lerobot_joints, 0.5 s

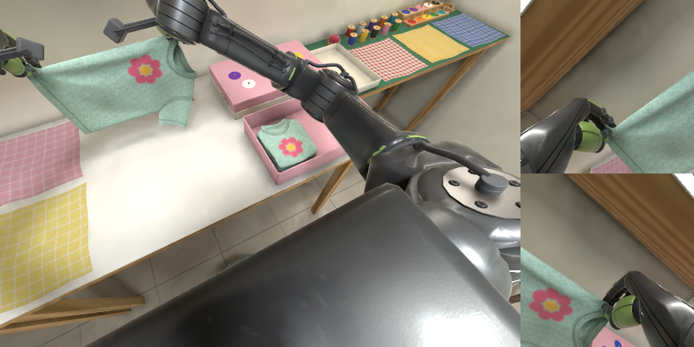R joints 68 21 -52 96 12 -80 52, 651 -81 299, 52 -1 -86, 86 0 52, 0, tips 15 45 121, 16 60 125, 3 58 125, -12 54 122, -28 55 109. L joints 86 47 -77 100 32 -62 63, 652 207 297, 50 1 -87, -87 0 -50, 0, tips 14 -49 121, 26 -54 125, 4 -57 125, -12 -52 122, -28 -54 109. Torso joints 398. Base. Head -27 60. Camera 83 -30 569, 44 -23 -87, -46 -89 0
{"right_j1.pos": 67.9, "right_j2.pos": 20.6, "right_j3.pos": -52.0, "right_j4.pos": 96.3, "right_j5.pos": 12.1, "right_j6.pos": -80.2, "right_j7.pos": 51.7, "right_grip.pos": 0, "right_thumb_x.pos": 14.5, "right_thumb_y.pos": 44.9, "right_thumb_z.pos": 121.3, "right_index_x.pos": 16.2, "right_index_y.pos": 59.8, "right_index_z.pos": 124.9, "right_middle_x.pos": 3.3, "right_middle_y.pos": 58.1, "right_middle_z.pos": 124.6, "right_ring_x.pos": -12.2, "right_ring_y.pos": 53.6, "right_ring_z.pos": 121.7, "right_little_x.pos": -28.1, "right_little_y.pos": 55.4, "right_little_z.pos": 109.0, "left_j1.pos": 86.2, "left_j2.pos": 46.7, "left_j3.pos": -77.4, "left_j4.pos": 100.0, "left_j5.pos": 32.1, "left_j6.pos": -62.0, "left_j7.pos": 62.8, "left_grip.pos": 0, "left_thumb_x.pos": 13.9, "left_thumb_y.pos": -48.9, "left_thumb_z.pos": 121.0, "left_index_x.pos": 25.9, "left_index_y.pos": -54.3, "left_index_z.pos": 124.6, "left_middle_x.pos": 3.9, "left_middle_y.pos": -57.4, "left_middle_z.pos": 125.1, "left_ring_x.pos": -12.2, "left_ring_y.pos": -51.6, "left_ring_z.pos": 121.7, "left_little_x.pos": -27.9, "left_little_y.pos": -53.5, "left_little_z.pos": 109.4, "t1.pos": 397.6, "forward.pos": 0.0, "left.pos": 0.0, "turn_left.pos": 0.0, "pan.pos": -27.4, "tilt.pos": 60.3}

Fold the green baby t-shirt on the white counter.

{"right_j1.pos": 68.7, "right_j2.pos": 20.6, "right_j3.pos": -51.7, "right_j4.pos": 96.1, "right_j5.pos": 12.2, "right_j6.pos": -79.1, "right_j7.pos": 51.0, "right_grip.pos": 0, "right_thumb_x.pos": 20.3, "right_thumb_y.pos": 74.1, "right_thumb_z.pos": 103.7, "right_index_x.pos": 19.8, "right_index_y.pos": 38.7, "right_index_z.pos": 116.2, "right_middle_x.pos": 4.3, "right_middle_y.pos": 47.8, "right_middle_z.pos": 119.8, "right_ring_x.pos": -12.2, "right_ring_y.pos": 54.4, "right_ring_z.pos": 121.7, "right_little_x.pos": -28.0, "right_little_y.pos": 55.4, "right_little_z.pos": 109.0, "left_j1.pos": 87.9, "left_j2.pos": 46.8, "left_j3.pos": -78.3, "left_j4.pos": 100.2, "left_j5.pos": 31.6, "left_j6.pos": -61.9, "left_j7.pos": 63.8, "left_grip.pos": 0, "left_thumb_x.pos": 20.2, "left_thumb_y.pos": -76.5, "left_thumb_z.pos": 104.0, "left_index_x.pos": 19.3, "left_index_y.pos": -36.4, "left_index_z.pos": 115.7, "left_middle_x.pos": 4.5, "left_middle_y.pos": -46.2, "left_middle_z.pos": 120.0, "left_ring_x.pos": -12.2, "left_ring_y.pos": -52.1, "left_ring_z.pos": 121.7, "left_little_x.pos": -27.8, "left_little_y.pos": -53.5, "left_little_z.pos": 109.4, "t1.pos": 396.9, "forward.pos": -0.1, "left.pos": -0.1, "turn_left.pos": 0.0, "pan.pos": -27.4, "tilt.pos": 60.3}
